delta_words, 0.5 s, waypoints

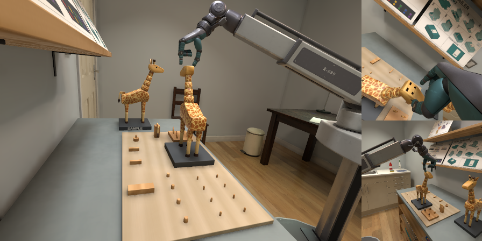R 26 -17 776, 1 100 -5, -96 0 -28, 22, tips 15 19 122, 16 76 123, 6 36 86, -9 32 77, -18 32 69. Camera 354, 3 28 96, 100 -10 0

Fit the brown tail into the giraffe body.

R left 33 up 18 away 31 tipaway 0 close 14t500509500i500491500m500500500r500500500l500500502
